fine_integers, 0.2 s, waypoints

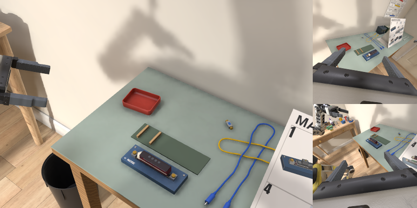R 305 -288 200, 40 82 -41, 90 -44 0, 110. L 409 200 242, 69 -63 -37, -67 -75 3, 110. Base. Camera 97 -397 759, 55 47 -69, 62 -78 -3
30542,-28824,20030,-19021,-11879,-12308,11000,40904,20038,24200,21550,-7983,14486,11000,0,0,0

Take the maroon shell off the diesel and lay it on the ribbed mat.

30706,-28941,19931,-19030,-11860,-12275,11000,41208,19943,24104,21570,-7976,14437,11000,3480,-134,-748
